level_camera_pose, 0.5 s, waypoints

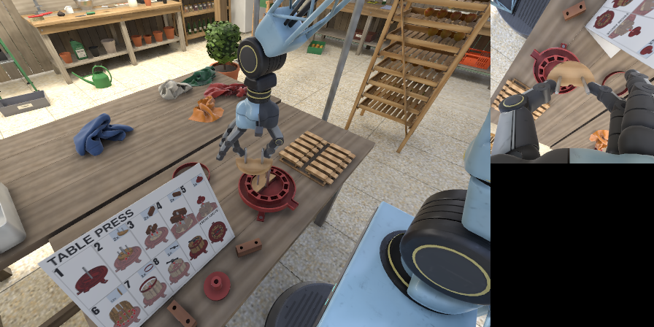R 35 450 521, -2 100 0, -100 -2 6, 55, tips 0 -41 176, 30 101 174, 0 38 178, -30 101 174. Camera 744, 1 70 72, 100 -2 0
R509613380498600500400498506055t500500500i500500500m500500500r500500500

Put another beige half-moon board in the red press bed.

R529630383498600498416498446041t500505499m500493499
